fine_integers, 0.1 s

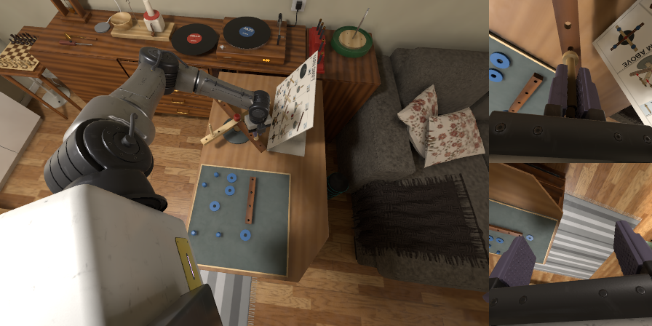R 546 -252 513, 0 0 -100, 0 -100 0, 94. L 413 438 179, 0 0 -100, 100 -7 0, 11. Base. Head 66 68. Camera 183 52 907, 16 35 -93, 91 -41 0
54552,-25173,51335,31408,-2,11,9400,41315,43780,17902,22941,21388,-16,1123,0,0,0,11505,11809

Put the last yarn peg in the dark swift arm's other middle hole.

54559,-25135,51337,31412,4,15,9400,41305,43799,16268,22936,21384,19,23,1,5,-3,11486,11810
